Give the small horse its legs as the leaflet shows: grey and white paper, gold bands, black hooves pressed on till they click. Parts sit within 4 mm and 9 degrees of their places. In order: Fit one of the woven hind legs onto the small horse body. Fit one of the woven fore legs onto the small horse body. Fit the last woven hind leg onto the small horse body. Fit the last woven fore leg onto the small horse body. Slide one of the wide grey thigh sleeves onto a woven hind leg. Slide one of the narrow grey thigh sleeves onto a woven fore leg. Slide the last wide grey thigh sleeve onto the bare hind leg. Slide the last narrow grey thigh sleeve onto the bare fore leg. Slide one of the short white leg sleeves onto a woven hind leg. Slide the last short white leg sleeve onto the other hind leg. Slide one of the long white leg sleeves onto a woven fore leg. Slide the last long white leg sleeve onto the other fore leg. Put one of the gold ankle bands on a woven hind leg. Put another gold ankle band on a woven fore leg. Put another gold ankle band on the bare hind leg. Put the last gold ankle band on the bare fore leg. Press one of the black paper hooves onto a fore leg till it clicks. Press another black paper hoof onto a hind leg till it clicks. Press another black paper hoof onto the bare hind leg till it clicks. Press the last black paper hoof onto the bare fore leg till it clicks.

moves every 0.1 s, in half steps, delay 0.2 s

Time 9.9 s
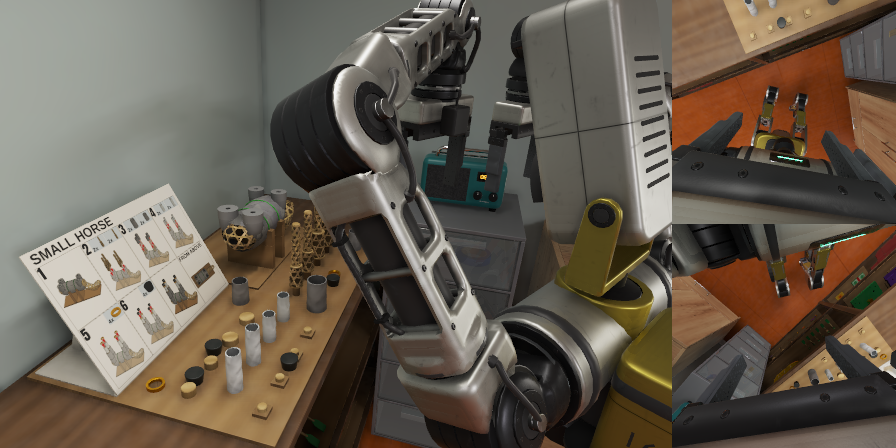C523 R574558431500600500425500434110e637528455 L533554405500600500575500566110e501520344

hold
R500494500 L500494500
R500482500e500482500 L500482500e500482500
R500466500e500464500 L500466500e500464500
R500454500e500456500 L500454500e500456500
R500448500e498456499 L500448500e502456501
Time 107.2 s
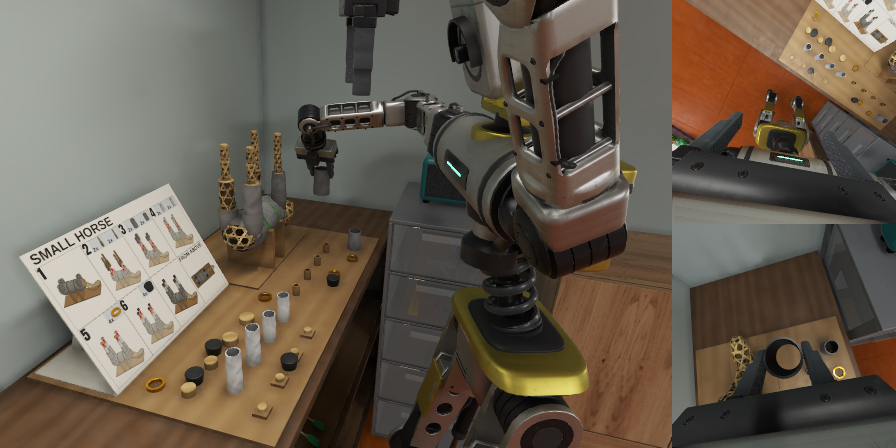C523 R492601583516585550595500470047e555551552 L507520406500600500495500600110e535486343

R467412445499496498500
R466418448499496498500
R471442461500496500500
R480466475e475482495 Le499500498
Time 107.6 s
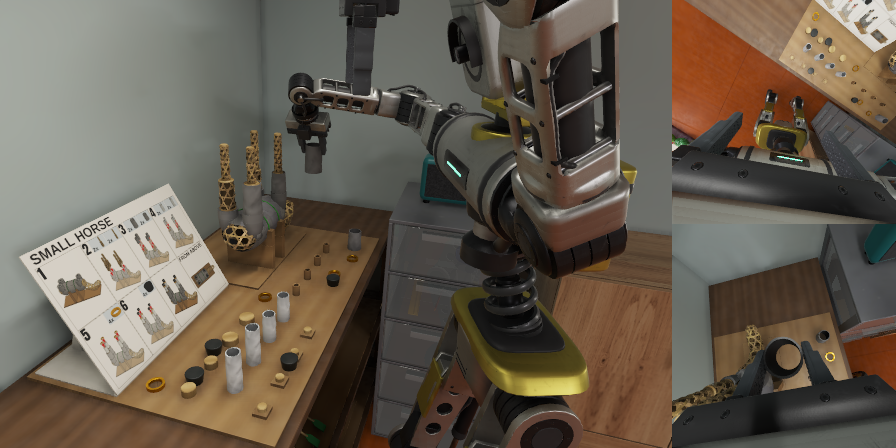C523 R485581572514585551596500473047e548548552 L507520406500600500495500600110e535486343

R484478482500498500500e484474494
R487476483e486470496 Le499496498
R487478483e488470493
R487478483e486478494
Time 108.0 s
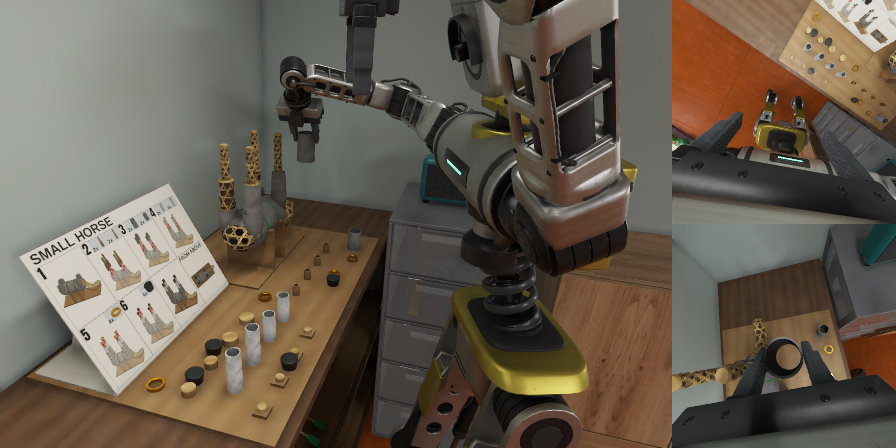C523 R481575567513585551597500475047e544543551 L507520406500600500495500600110e535486342

R481470479499498498500e478470490
R463454461499496498500e463448480
R446438445500496500500e447434468
R435436438500496500500e437436458
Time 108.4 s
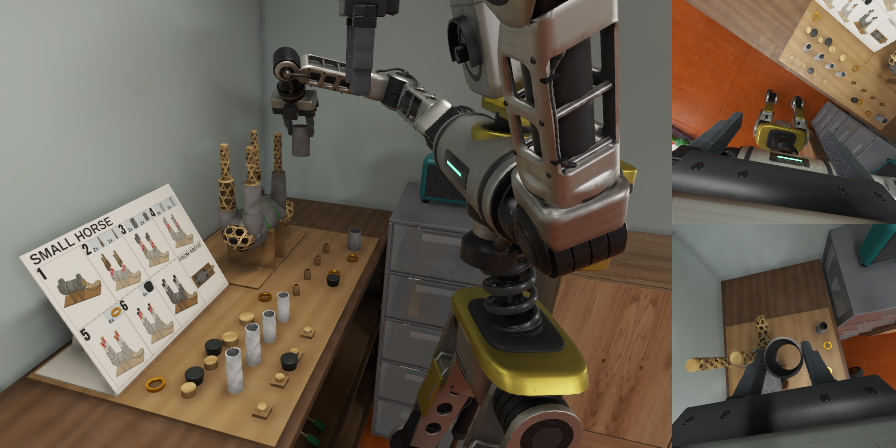C523 R476567561513585551597500476047e538535548 L507520406500600500495500600110e535486343

R428444440500494500500e433440449
R422454442e428452442
R416462444501496502500e422462434
R407472448501496502500e421472424
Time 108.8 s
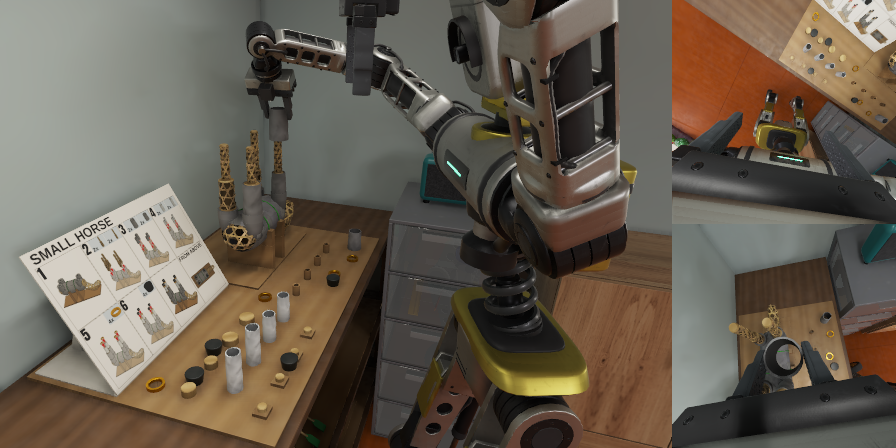C523 R461555548511585552598499479047e523522537 L507520406500600500495500600110e535486343

R405484455500496500500
R407502463500496500500
R419514472
R445522485
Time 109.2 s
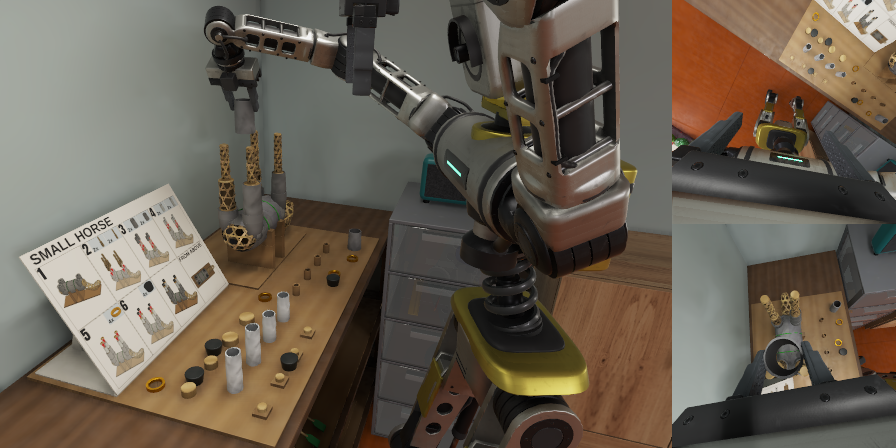C523 R441551538510585552598499482047e505519518 L507520406500600500495500600110e535486343

R471522494
R490512501
hold
R501500502501498502500
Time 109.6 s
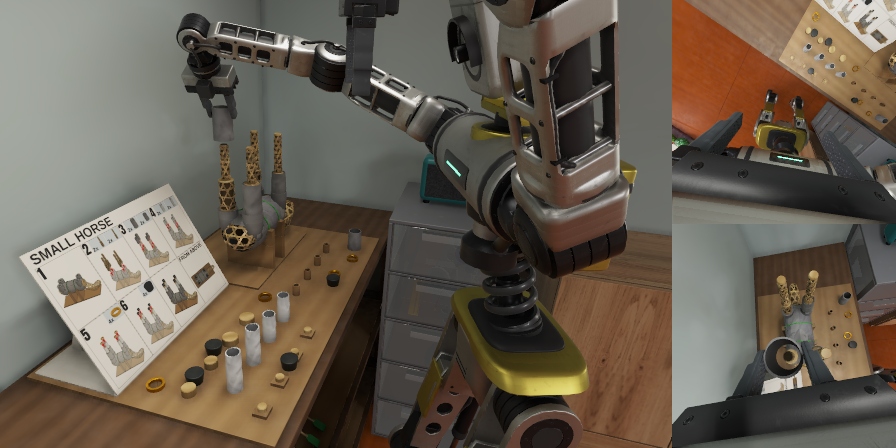C523 R433555535510585552598499482047e498522510 L507520406500600500495500600110e535486343

hold
hold
hold
R498510501
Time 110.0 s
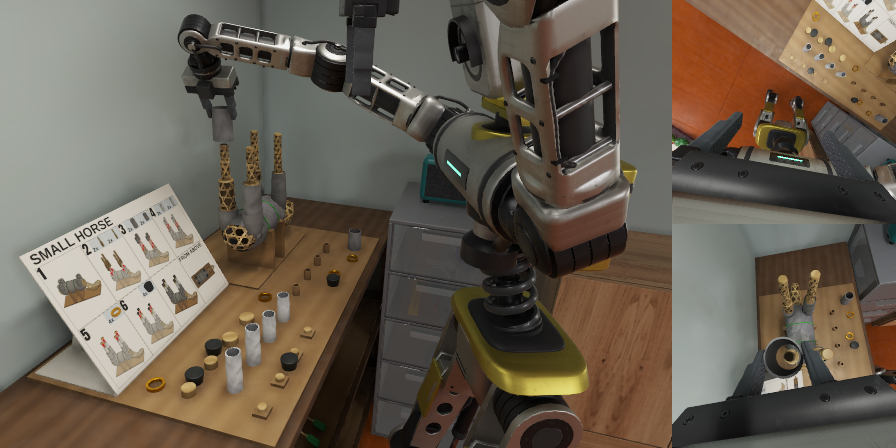C523 R433555536509585552599500483047e499522511 L507520406500600500495500600110e535486343

R498518501501500498500
R500524500
R499524498
R500530500
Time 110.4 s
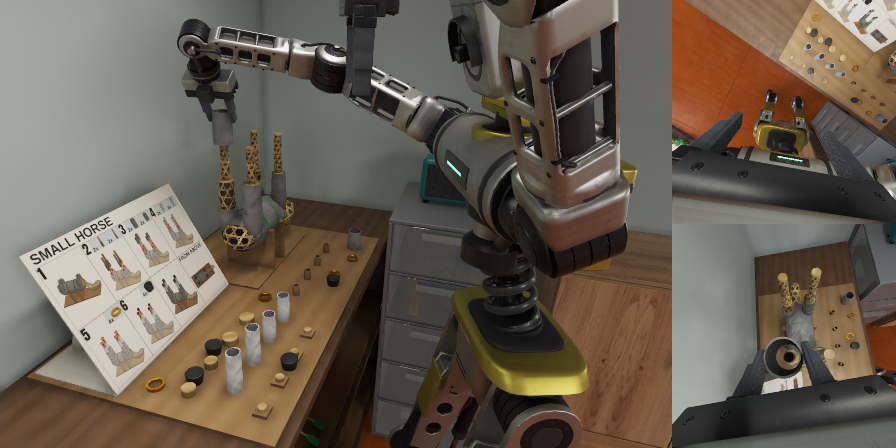C523 R433558536510585553599499483047e498524511 L507520406500600500495500600110e535486343

R500538500
R500552500
R500564500
R500572500
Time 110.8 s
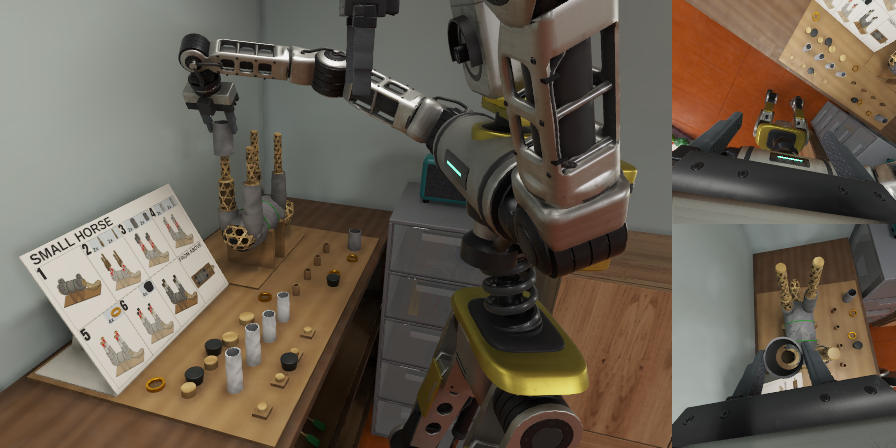C523 R433567536510584553599499483047e499527514 L507520406500600500495500600110e535486343

R500574500
R500574500
R500574500
R500574500
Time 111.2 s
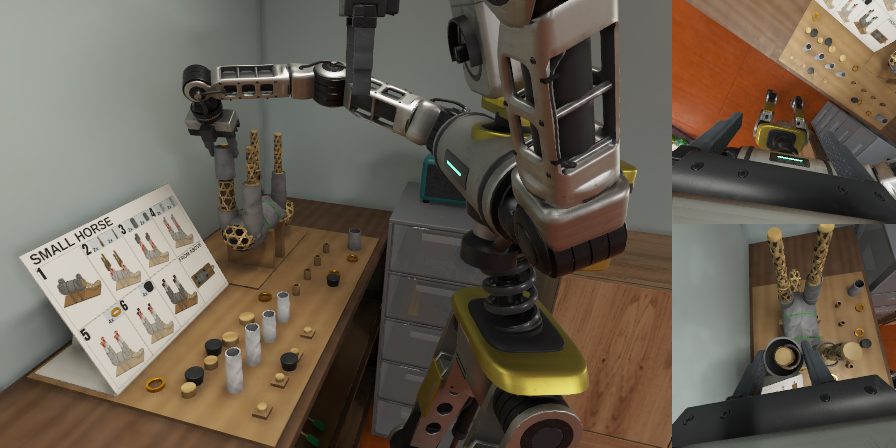C523 R433583536510584553599499483047e499533517 L507520406500600500495500600110e535486343

R500572500
R500558500
R500540500
R500520500
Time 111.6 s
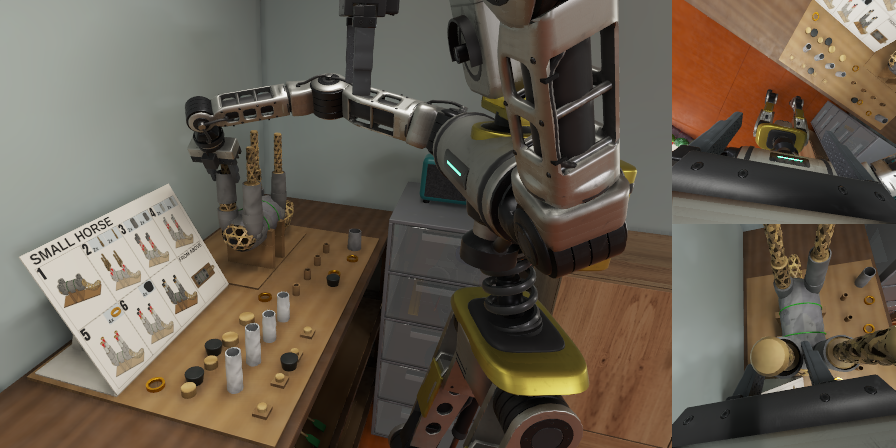C523 R433598536510584553599499483047e498540518 L507520406500600500495500600110e535486343

hold
hold
hold
R500500500498500501509
hold
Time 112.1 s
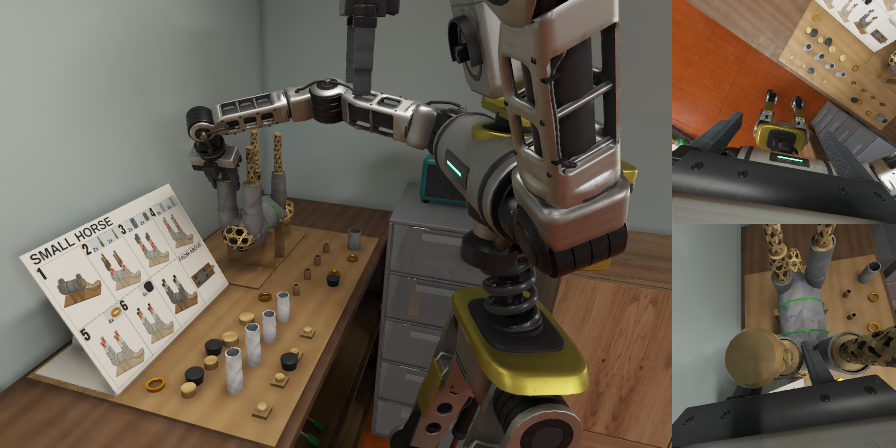C523 R433600536510584553599500483047e497541518 L507520406500600500495500600110e535486343

R500500500500500500500
hold
R499496490
R498488471
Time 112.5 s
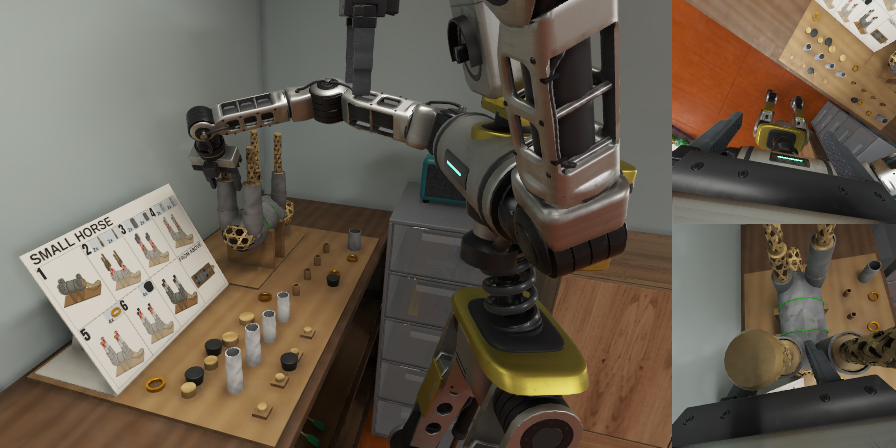C523 R433601536509585552599500483056e498541518 L507520406500600500495500600110e535486343

R503478447e493478485
R514470429
R535464429
R557466441
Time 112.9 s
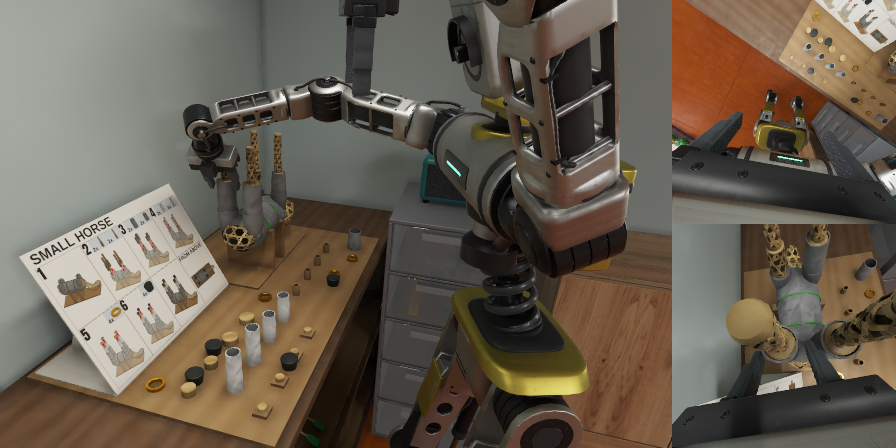C523 R433597527509585552599500483056e497537516 L507520406500600500495500600110e535486343

R578474462
R597482481499502498500
R607490501499508498500
R610500519499516498500
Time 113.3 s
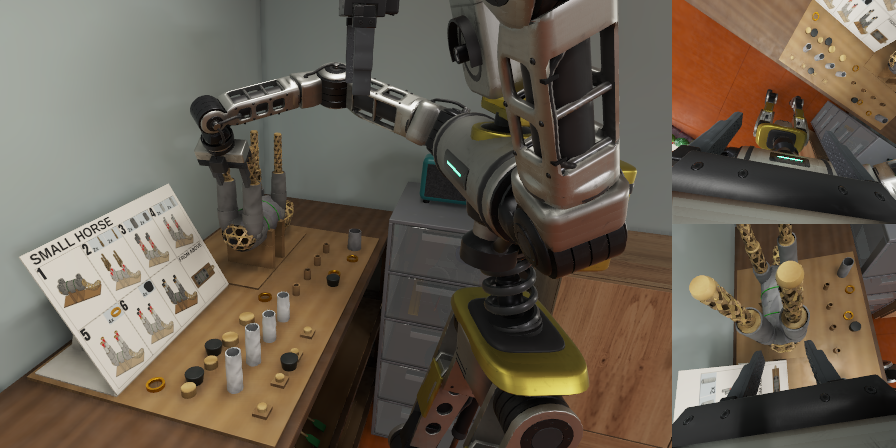C523 R447591516509584553599500483056e505531525 L507520406500600500495500600110e535486343

R610510532501524498500
R606518541501528498500e564516554
R600524547501530496500
R595530553503532495500
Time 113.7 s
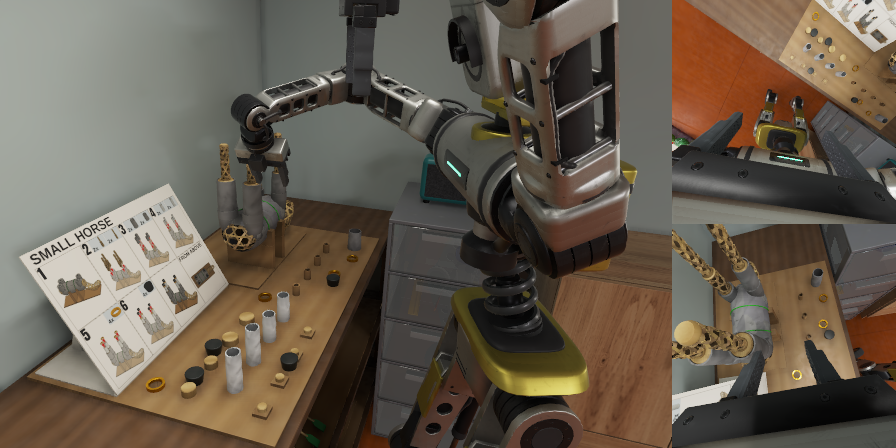C523 R470591520516584552596500471056e519534538 L507520406500600500495500600110e535486343

R593536560503534497500
R587540561503534497500
R580544564503534497500
R572550566503534497500
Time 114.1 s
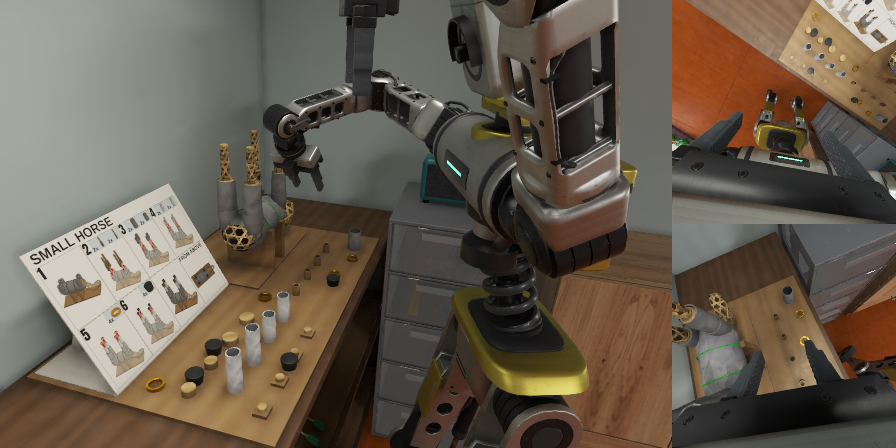C523 R491598532529583548586499449056e535542548 L507520406500600500495500600110e535486343

R566554568503534497500
R561558571503534497500
R555560573503534497500
R548564571501532498500
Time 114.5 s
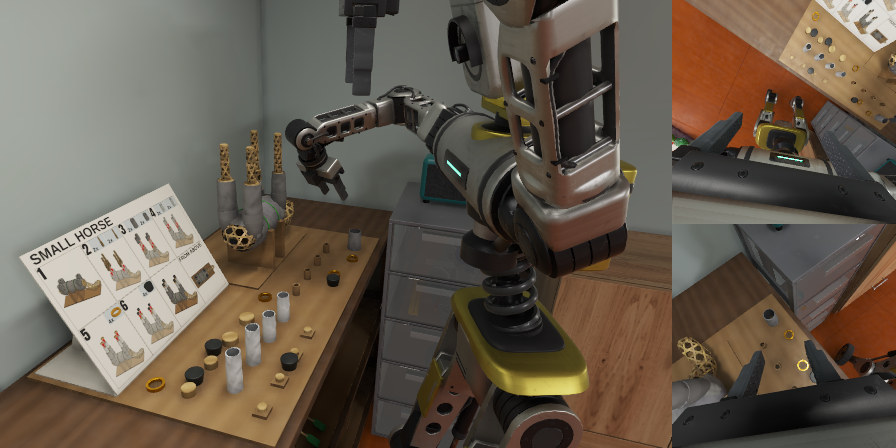C523 R507609547543581540570499428056e550550552 L507520406500600500495500600110e535486343

R542566571502530499500
R536570573504530499500
R527570569504526499500
R519570563502522499500
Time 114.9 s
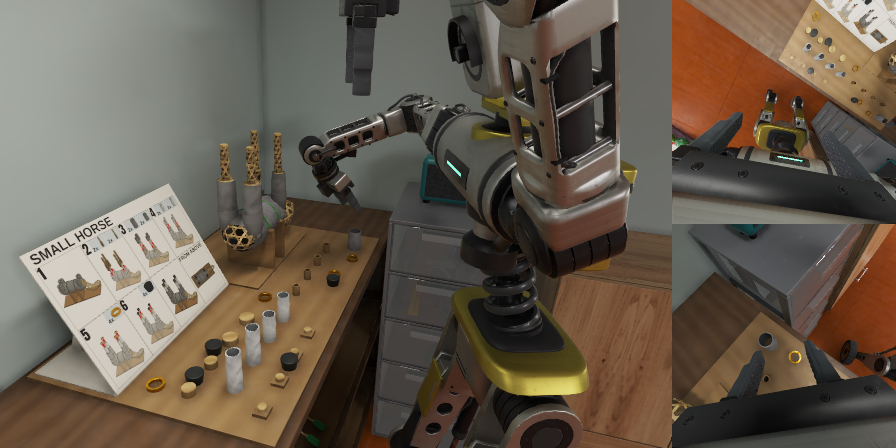C523 R517624563553580529550499413056e554553552 L507520406500600500495500600110e535486343

R511558551502516499500e460502493
R504542534502510499500e471510494 Le501502502
R501524518501506502500
R502512508
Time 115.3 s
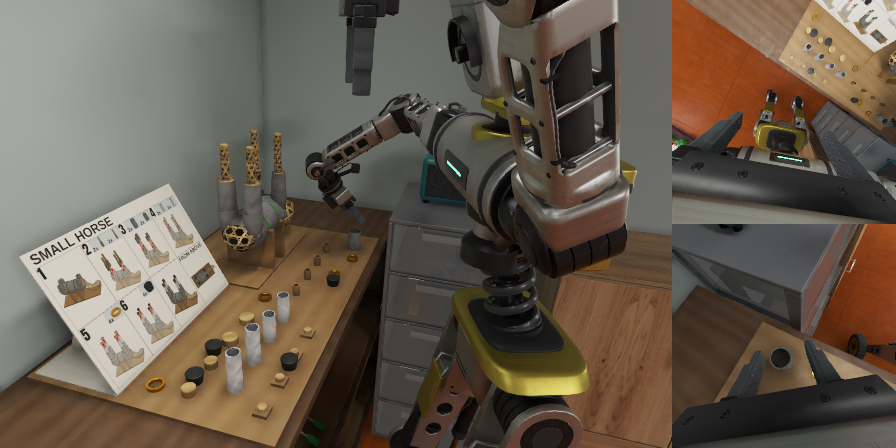C523 R521638576558578522536500407056e546553551 L507520406500600500495500600110e535487343

R498502501
hold
hold
hold
